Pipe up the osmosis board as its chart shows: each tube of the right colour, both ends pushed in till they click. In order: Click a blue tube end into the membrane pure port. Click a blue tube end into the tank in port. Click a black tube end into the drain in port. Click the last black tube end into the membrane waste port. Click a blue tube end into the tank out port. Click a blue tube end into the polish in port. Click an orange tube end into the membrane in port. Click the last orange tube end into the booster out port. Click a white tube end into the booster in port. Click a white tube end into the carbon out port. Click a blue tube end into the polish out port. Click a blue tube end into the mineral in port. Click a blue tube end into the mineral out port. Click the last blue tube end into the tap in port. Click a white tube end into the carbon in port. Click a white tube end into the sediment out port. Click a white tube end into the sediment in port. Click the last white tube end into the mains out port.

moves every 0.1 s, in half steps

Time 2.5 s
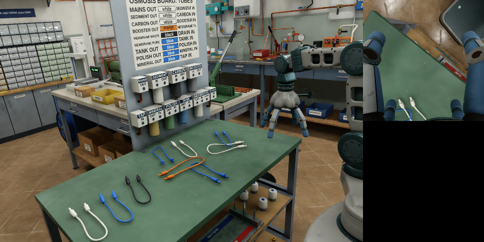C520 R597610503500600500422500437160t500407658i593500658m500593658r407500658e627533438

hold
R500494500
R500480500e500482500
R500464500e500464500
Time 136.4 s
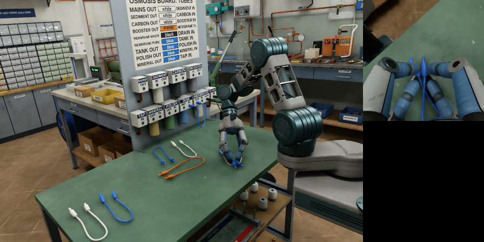C520 R542628484497580440431542559024t500478657i522500657m500522657r477500657e572530481

R499512502t500504501
R499506504t500505500i496500500m500496500r504500500
R499504504t500505500i495500500m500495500r504500500
R499502504t500506499i495500500m500495500r504500500
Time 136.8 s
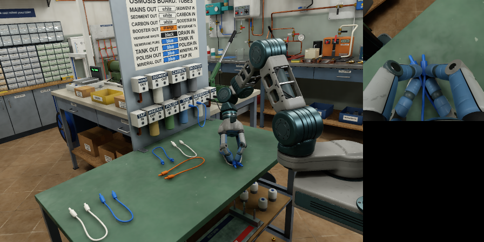C520 R542630484497580440431542559014t500484658i517500657m500518657r481500657e572531482

R497502503t500506500i495500500m500495500r504500500
R497502503t500506500i495500500m500495500r505500500
Rt500506500i495500500m500495500r505500500
Rt500507499i495500500m500494499r506500500
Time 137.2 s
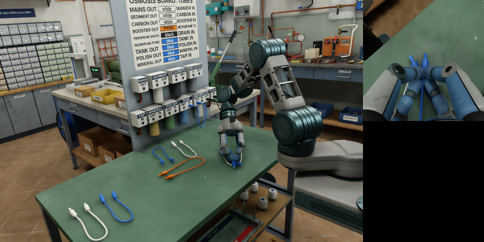C520 R542630485498580440431542559006t500489658i512500658m500514658r484500658e571531482

Rt500507499i494500499m500493499r507500499
R497498501t500508499i493500499m500492499r508500499
R497492503t500508499i492500499m500491499r503500499
R493484508i491500498m500492498r503500498
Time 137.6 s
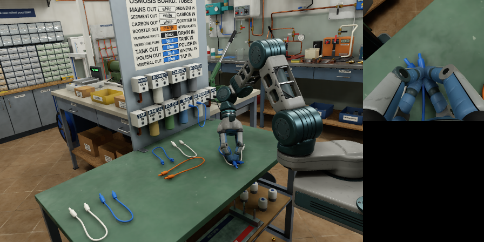C520 R541629485497580440431542559002t500491661i512500660m500512661r485500660e572531482

R491476512t500507496i493500496m500492496r507500496
R490470516t500511494i487500493m500486493r514500494
R490468516t500515492i482500490m500481490r519500492
R491472512t500516491i479500488m500479488r521500490
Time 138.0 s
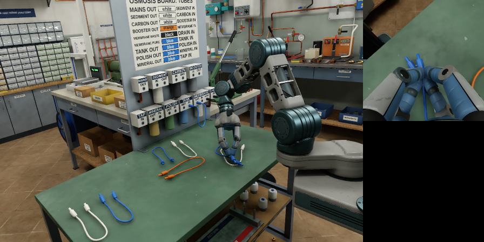C520 R539623488497580440431542559000t500492660i511500660m500511660r487500659e572530484

R492480510
R496490505
R497496501
hold
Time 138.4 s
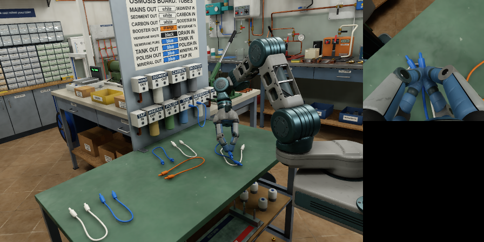C520 R538620489497580440431542559000t500493660i511500660m500510660r487500659e572530485

hold
hold
hold
hold
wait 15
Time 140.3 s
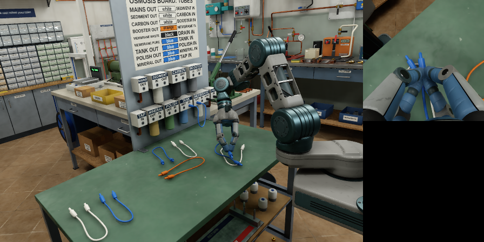C520 R538620490497580440431542559000t500493660i511500660m500510660r487500659e572530486

hold
hold
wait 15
R501476503511514498500
R499448508524532498500
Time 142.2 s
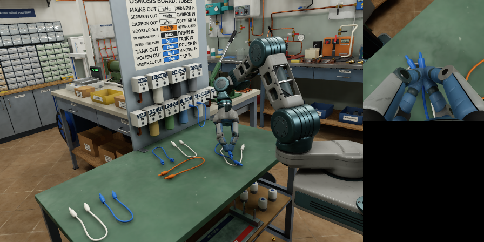C520 R538619490496582442434541563000t500493660i511500660m500510660r487500659e573528483

R496430511532546499500
R493428521536552500500
R488428532535556502500
R486430538534558506500
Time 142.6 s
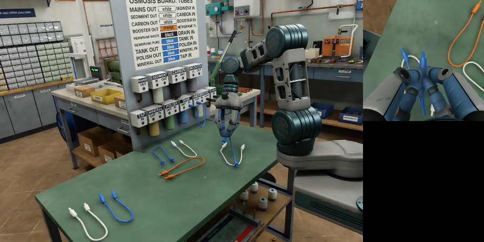C520 R536604495479593469462521590000t500493660i511500660m500510660r487500659e581520461

R484434543531562509500
R482436549528562512500
R480436555522564514500
R476438560519564518500
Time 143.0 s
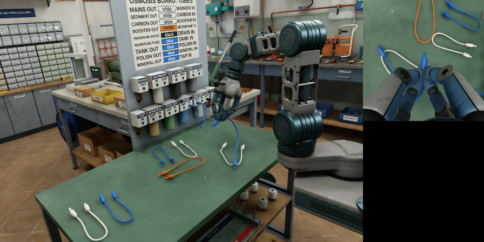C520 R532590506465594501506501600000t500493660i511500660m500510660r487500659e585518445

R475440563513564522500
R474444567510564525500
R472450571505564527500
R472454573502562530500
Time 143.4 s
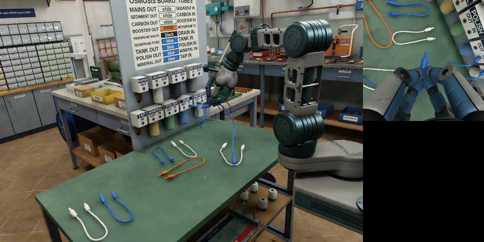C520 R526578521456586527551500586000t500493660i511500660m500510660r487500659e586518441

R470460576499560533500
R470468578496560535500
R468484578492560535500
R466498577489560536500
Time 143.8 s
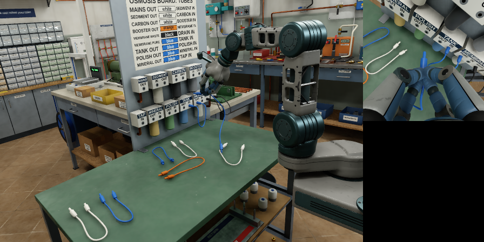C520 R520571537452576544581519555000t500493660i511500660m500510660r487500659e584518446

R466524577485558535500
R468552571481556529500
R473582558477548522500
R474600542478536513500
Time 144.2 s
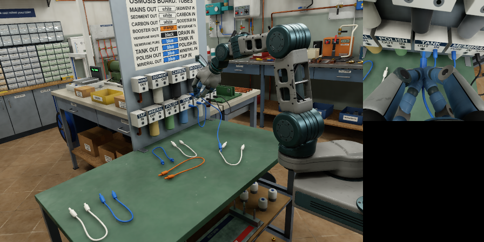C520 R513580552456573552589542516000t500493660i511500660m500510660r487500659e578520457

R476594532483522507500
R476572525489510500500
R484540515
R494516504500500500500
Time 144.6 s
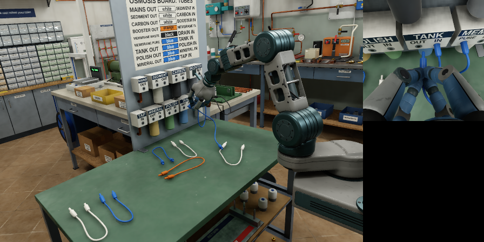C520 R509595558460577550589545503000t500493660i511500660m500510660r487500659e572524467

hold
hold
hold
hold
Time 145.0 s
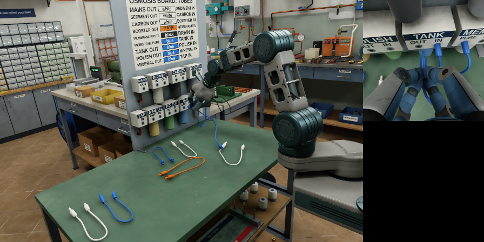C520 R509596558459576550589546503000t500493660i511500660m500510660r487500659e572524467

hold
hold
hold
R492498504496494499500
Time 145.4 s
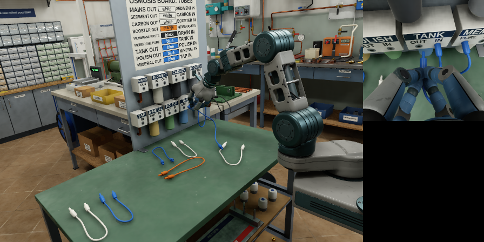C520 R509596558459576550589545503000t500493660i511500660m500510660r487500659e572524467

R487496506495488496500
R487498512493486495500
R490502511495488496500
R494504511497494497500
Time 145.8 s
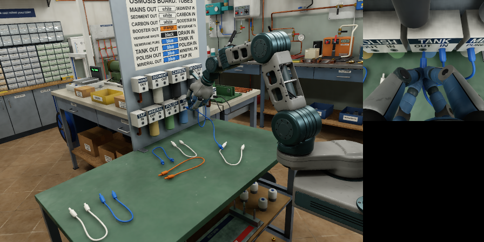C520 R506595560458580543590543509000t500493660i511500660m500510660r487500659e571525473

R494506504
R496508505
R496508505
R496504505
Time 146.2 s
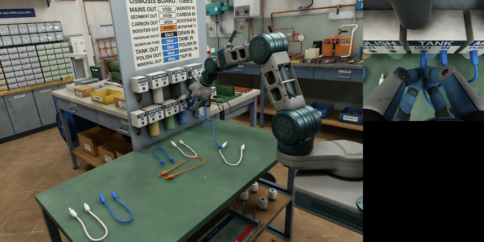C520 R505597561458580542590542509000t500493660i511500660m500510660r487500659e570526475

R496500505t500511495i486500493m500487493r513500494
hold
hold
hold
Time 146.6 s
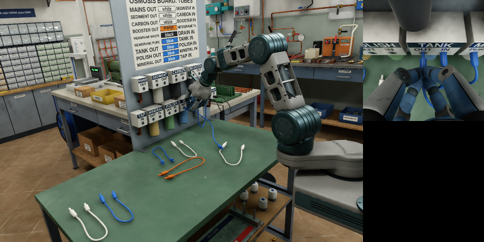C520 R505597561458580542590542509000t500492660i511500660m500510660r487500660e570526475

hold
hold
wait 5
R497500503
R494498504
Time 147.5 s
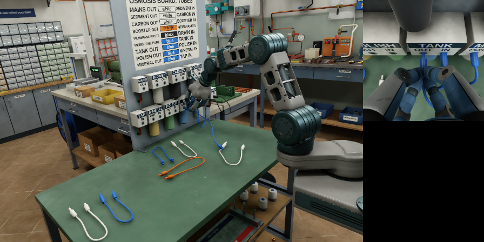C520 R504597561458580542590542509000t500492660i511500660m500510660r487500660e570526475

R493498508
R490498509t500511494
Rt500506495i491500494m500492494r508500495
R494500506t500495498i501500497m500502497r500500497
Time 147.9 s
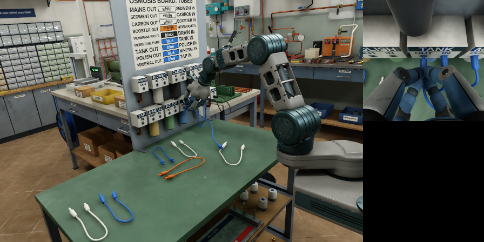C520 R503597562458580542590542509000t500492660i512500660m500511660r487500659e569527476

Rt500491498i507500498m500508498r494500498
Rt500489500i508500498m500508498r494500499
Rt500492499i506500499m500508499r494500499
Rr497500499
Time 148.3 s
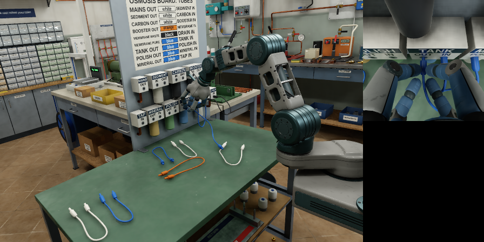C520 R503597563458580542590542509019t500481658i519500658m500520657r480500658e569527477

Rm500502500r499500500
R502500501501500503500m500499500
R502504501508500507500
R501510498514500514500
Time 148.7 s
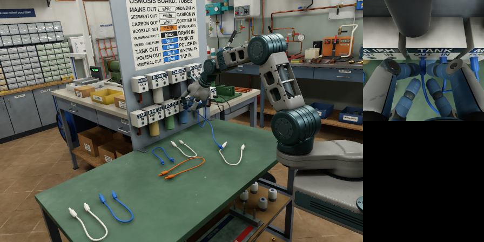C520 R503597563455577545589545511020t500480657i519500658m500520657r480500658e569526476

R499512497515500516500
R501512498515500516500
R500508500511500510500
hold
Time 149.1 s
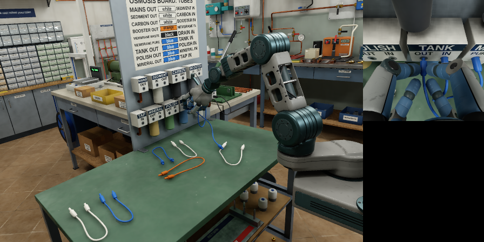C520 R503599563448568552584552515020t500480657i519500658m500520657r480500658e571526473

R500500500
Rt500505500i495500500m500495500r505500500
hold
Rt500505500i495500500r505500500
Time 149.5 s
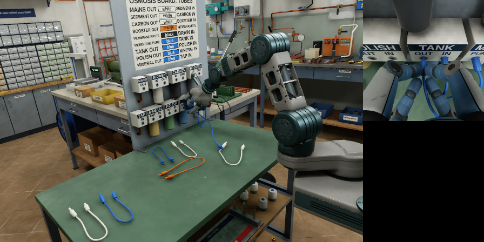C520 R503599563448568552584552515012t500484658i516500658m500516657r484500658e571526473

Rt500505500i495500500m500495500r506500500
Rt500500499i500500499m500495500r506500500
Rt500499499i500500499m500495500r506500500
Rm500494499r506500499
